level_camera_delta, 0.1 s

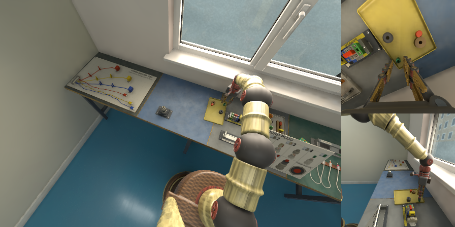R 469 989 628, 0 100 -1, -65 1 76, 33. Camera 1050, 0 89 46, 100 0 0

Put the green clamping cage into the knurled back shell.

R500503501500500500500
